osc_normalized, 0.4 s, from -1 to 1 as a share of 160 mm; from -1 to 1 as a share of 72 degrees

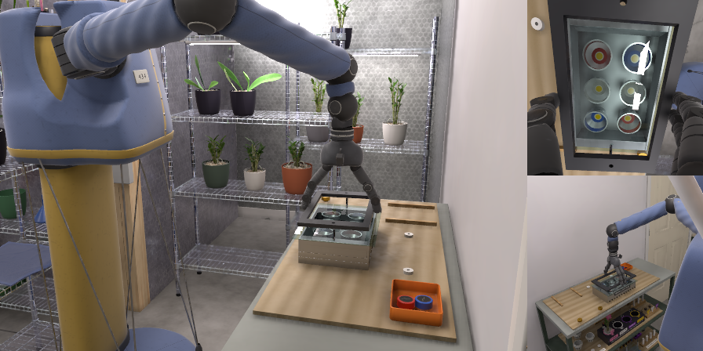R 792 -226 130, 1 -1 -100, -100 6 -1, 152, tips 0 -95 175, 15 96 175, -15 96 175. Base. Camera 870 -1510 551, -21 94 -26, 98 22 -1

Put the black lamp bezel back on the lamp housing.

[0.007, 0.000, -0.032, 0.000, 0.000, 0.000, -1.00, 0.000, 0.000, 0.000, 0.000, 0.000, 0.000, 0.000, 0.000, 0.000, 0.000, 0.000, 0.000]
